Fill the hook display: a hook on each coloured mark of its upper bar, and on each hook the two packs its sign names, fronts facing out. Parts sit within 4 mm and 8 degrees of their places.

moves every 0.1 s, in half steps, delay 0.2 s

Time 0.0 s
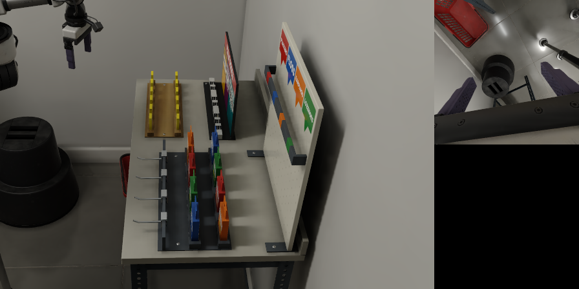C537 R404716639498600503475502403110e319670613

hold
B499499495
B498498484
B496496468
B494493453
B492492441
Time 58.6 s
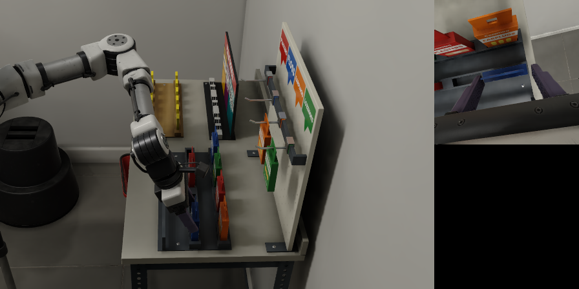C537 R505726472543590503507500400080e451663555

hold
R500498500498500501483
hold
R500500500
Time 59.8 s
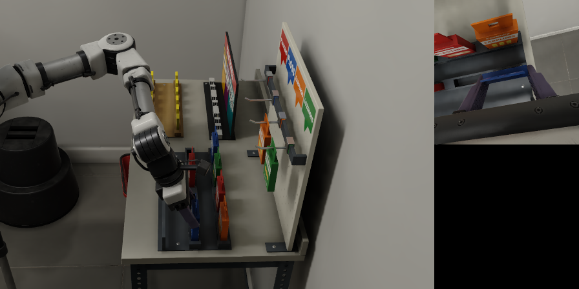C537 R505719472543590503507500400064e451661555

R507400504e491452498
R513400515e487454504
R521408535e479460515
R530426560e473472527
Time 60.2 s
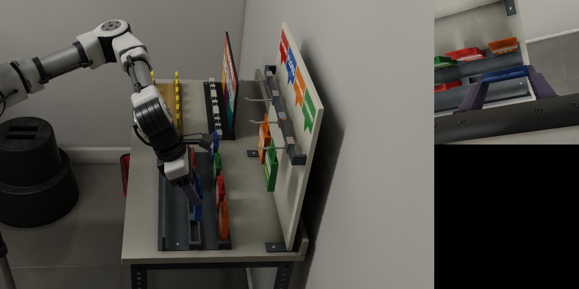C537 R507701473542590503507500400064e449651555

R537450581e468488539
R540466592e465498544
R539474597e466504541
R539476597e469504536
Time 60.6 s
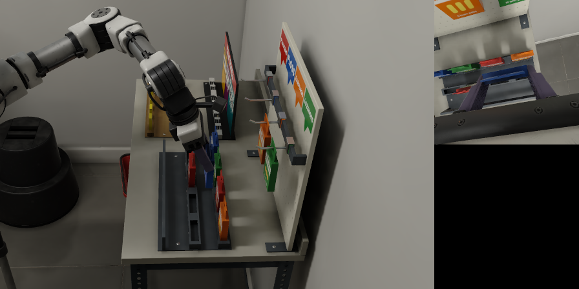C537 R514689489542591503507500400064e442648563

R541476596e472502531
R541476594e476502526
R538478591501500502500e481504520
R531482576e486502515
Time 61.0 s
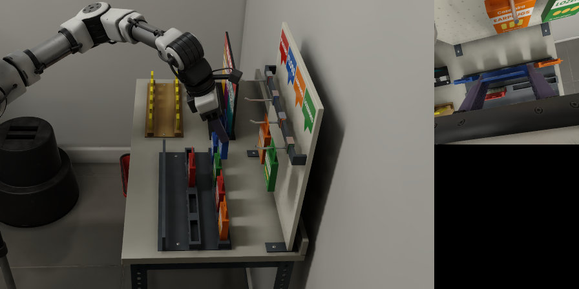C537 R522683510542591503507500400064e435649570

R522488554502500499500
R512492532
hold
hold
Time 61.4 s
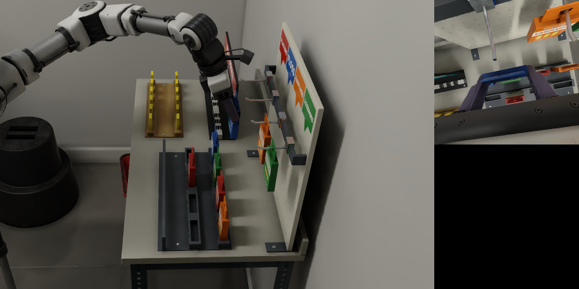C537 R527681522541591503507500400064e433649573

R502500499
hold
hold
R508500500499500498500
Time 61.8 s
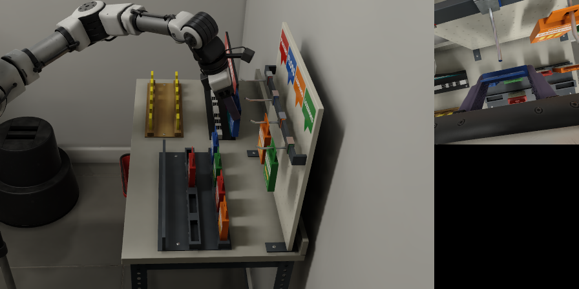C537 R528680522542591503507501400064e433649573

R516500499
R523502499499498498500
R525504501
R528506502
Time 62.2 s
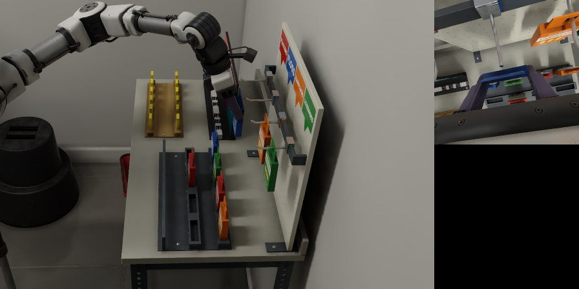C537 R530680522543590503508500400064e435650571

R530508502
R532508503
R534504502e517496480
R530500502
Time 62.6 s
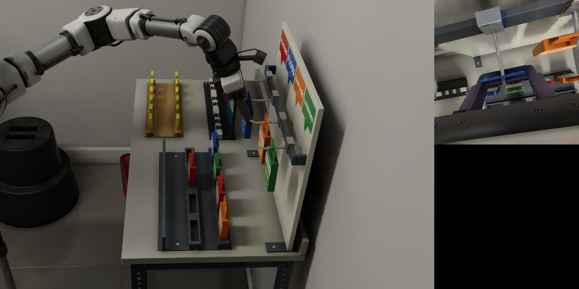C537 R537682523543590503508500400064e438651568

R523500501
R517504501
R511504501
R504502501
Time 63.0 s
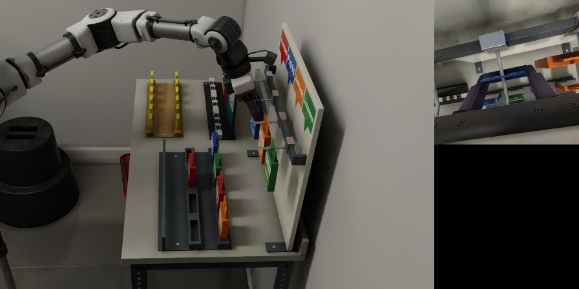C537 R542683523543590504508500400064e441651565

hold
R500500500
hold
R500500500500500500516
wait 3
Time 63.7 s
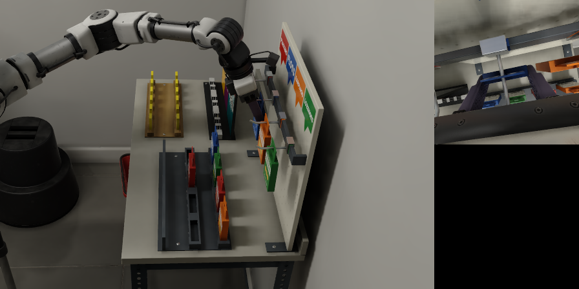C537 R543683523543590504508500400064e442651565

R498500499
R480496497
R460492497501500498500
R434490497501502496500
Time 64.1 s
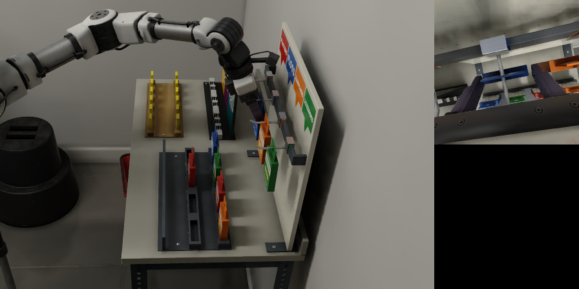C537 R541683523543590504508500400080e441651566

R417496495501502496500e448492549
R408516494e444498550
R406538492501500502500e445510548
R406554492e450520542
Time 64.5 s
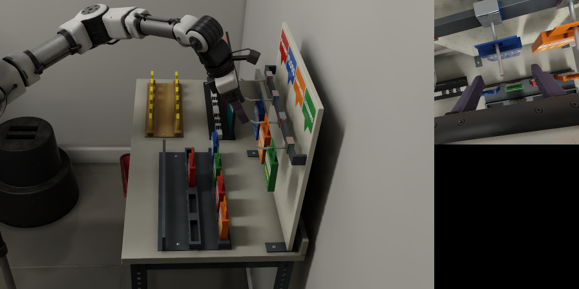C537 R525682522546589504507501400080e430650575

R408560494499500504500e451524540
R408566494e451526538
R415570494499500504500
R436580496
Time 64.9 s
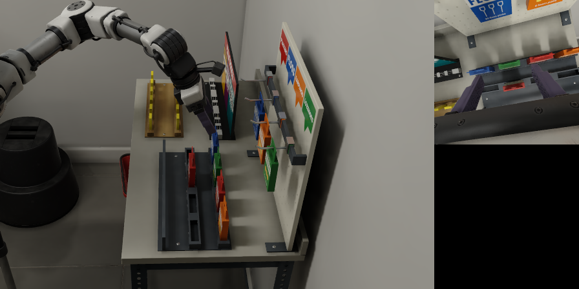C537 R505695520545589504507501400080e419655584

R460584497499500504500
R480572497e492532509
R496550499e499518502
R500524500
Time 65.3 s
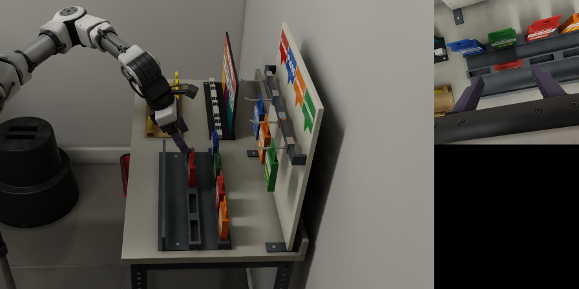C537 R496709520543590503507500400080e415663588

R500508500
hold
hold
R506514500
R515530500
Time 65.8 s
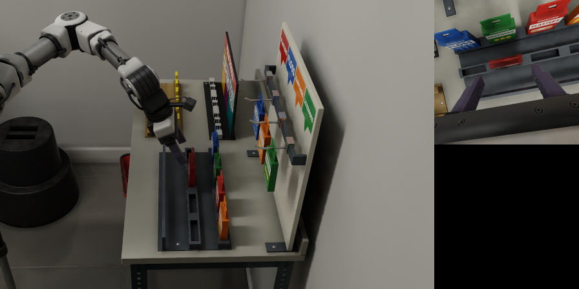C537 R495714520542591503507500400080e415664588

R520544503
R521548502
R519544501e510518497
R515532500
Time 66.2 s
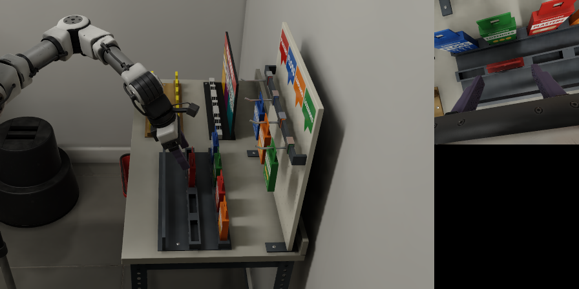C537 R499722520542591503507500400080e417669587

R506516500
hold
R500500500
R500500500498498501483
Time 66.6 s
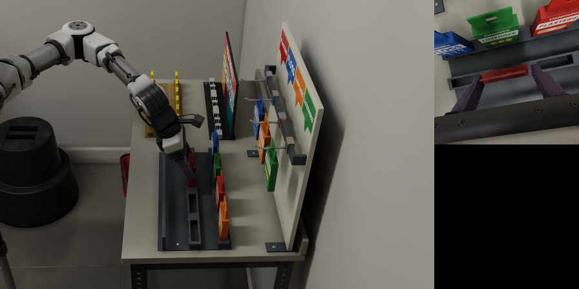C537 R501727520542591503507500400080e418671587

hold
R500500500500500500500
hold
hold
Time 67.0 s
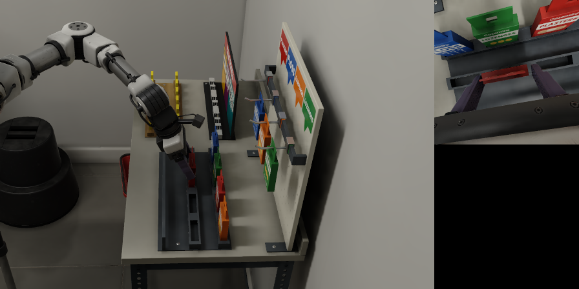C537 R501727520542591503508500400080e418671587

R500500500500500500497
hold
hold
R500496500
R500482500
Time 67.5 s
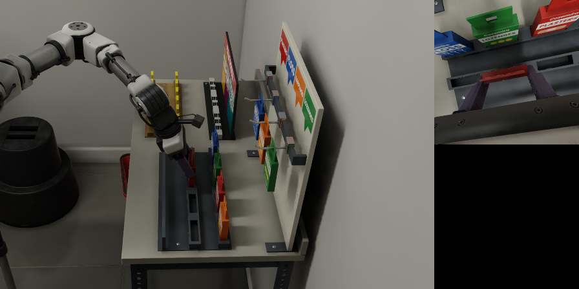C537 R501727520542591503507500400064e418671587

R500464500
R500444500
R502428501e499462498
R506414500e501452496
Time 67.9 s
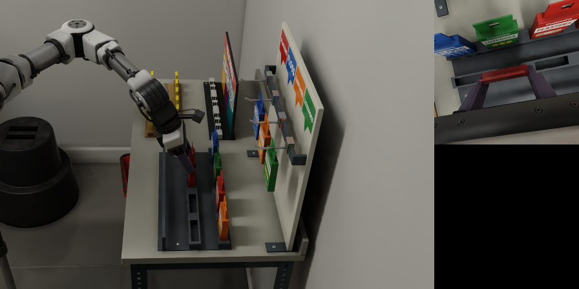C537 R501720520542591503508500400064e418668587

R509406502e502450493
R518404511e503452491
R526410524e502458491
R539426541
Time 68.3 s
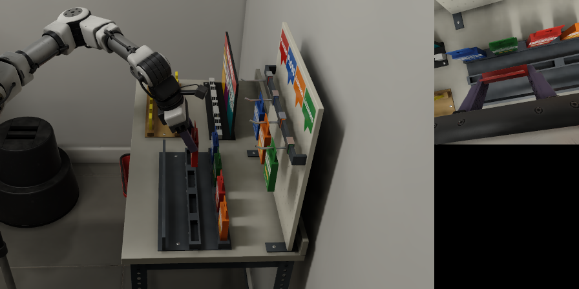C537 R503700521542591503508500400064e418657585

R552442555
R559456566
R560464570
R558468568e512490490
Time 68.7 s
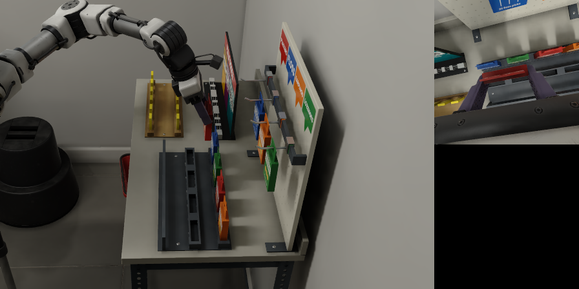C537 R513687532542591503508500400064e419653584

R552472562e515484487
R538478545
R526486530
R513494515
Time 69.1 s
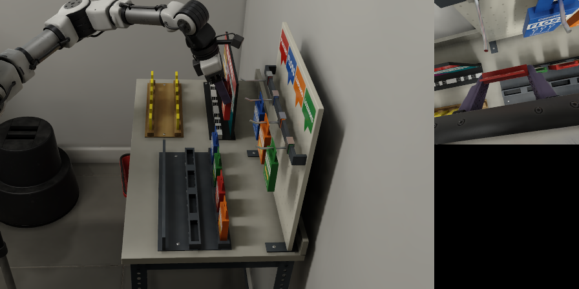C537 R524681544542591503508500400064e422651582

hold
R500500500
hold
hold
R506500498
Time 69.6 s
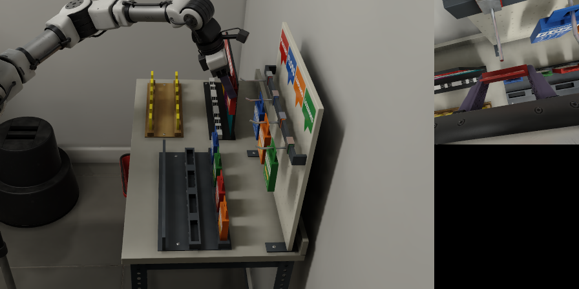C537 R526680546542591503508500400064e423652581

R514502498
R521504500
R526504503
R528506502
R530510502
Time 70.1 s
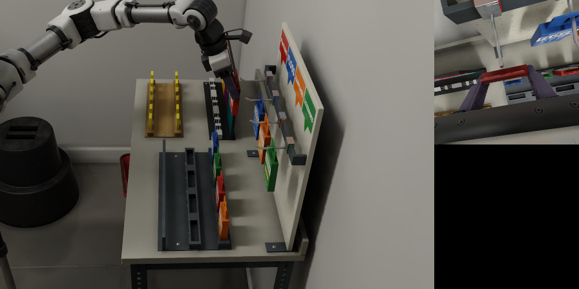C537 R530681547542591504508500400064e426652579

R532508501
R534504500
R530502502
R524502503
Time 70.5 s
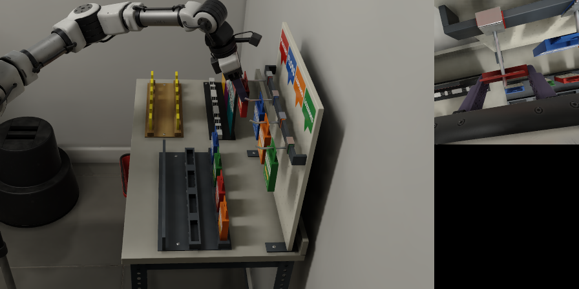C537 R535682547542591503508500400064e431653576

R517502501e508496491
R511504501
R504502501501500498500
hold
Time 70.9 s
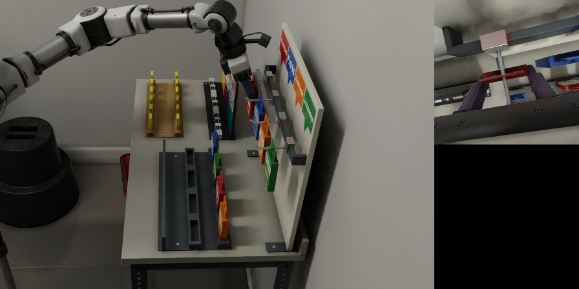C537 R540683547542591504508500400064e433653574

R500500500500500500500
hold
hold
R500500500500500500516
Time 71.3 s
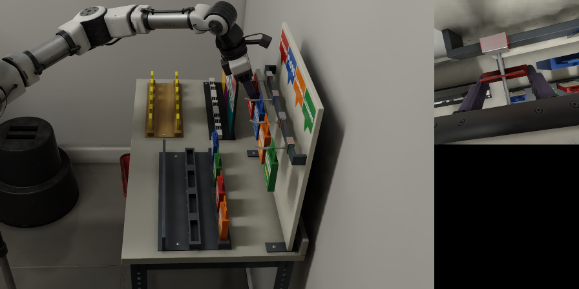C537 R540683547542590504508501400064e433653574

hold
hold
hold
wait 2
R496498499
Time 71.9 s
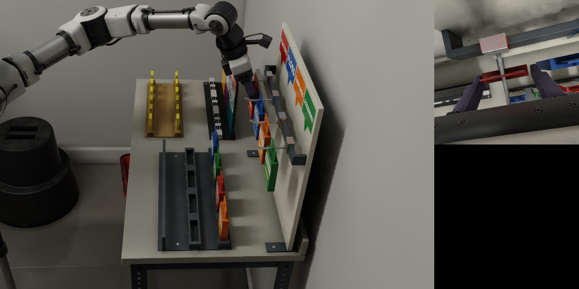C537 R540683547542590504508501400080e433653574

R480496497
R460492497499500498500
R439494497501500496500e451494538
R428502496501500496500
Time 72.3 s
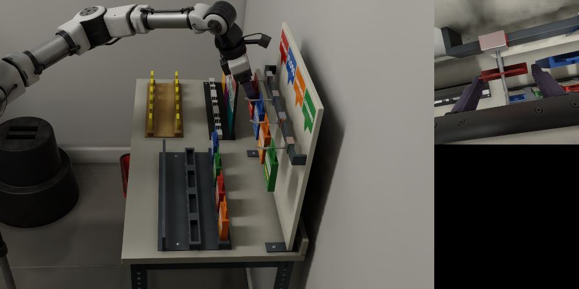C537 R536682547543590504508501400080e430653576

R434528495
R444558496
R453584497499500502500e461540530
R458596498e468542524
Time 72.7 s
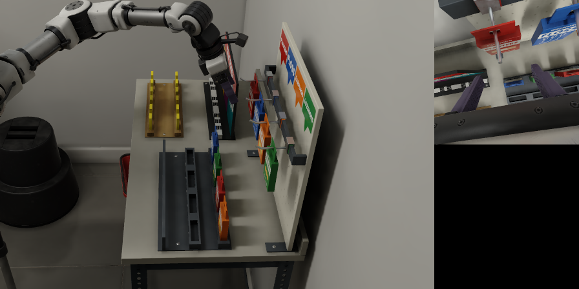C537 R522688546545589504508501400080e419656585

R460596497499500502500e467544522
R462590497
R470568496499502502500
R480546497
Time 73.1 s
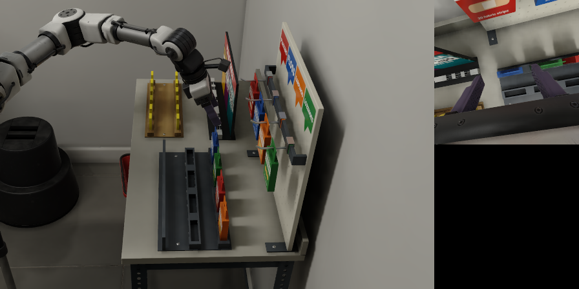C537 R515706545544590503508500400080e412666590

R491522498501500502500
hold
hold
hold
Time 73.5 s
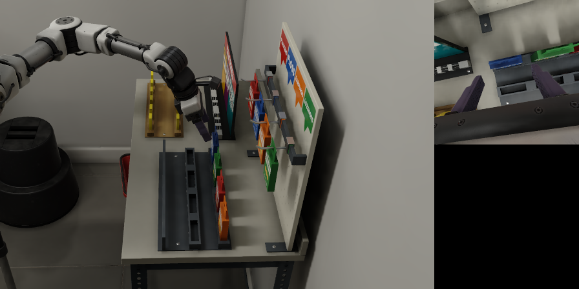C537 R511714545543590503507500400080e410669591

R506514500
R513532502
R520546503e513516496
R521550502
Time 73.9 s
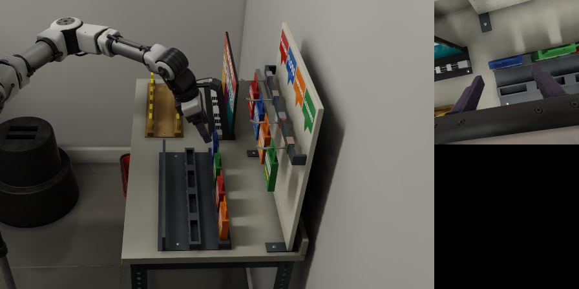C537 R512717545543590503507500400080e411671590

R519544501
R515534500
R508516500
hold
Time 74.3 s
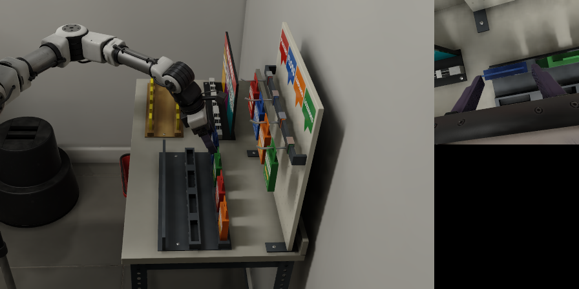C537 R516726545543590503507500400080e414675589

R500500500
R500500500500500500482
hold
hold
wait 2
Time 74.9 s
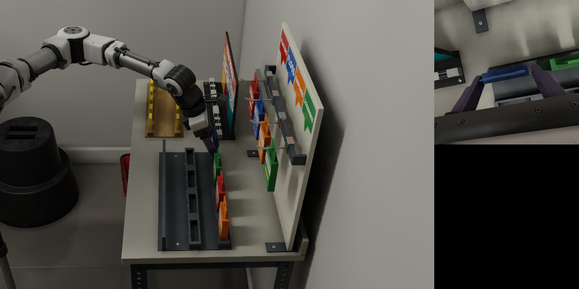C537 R517727545543590503507500400073e414675589

hold
R500490500
R500474500
R500452500
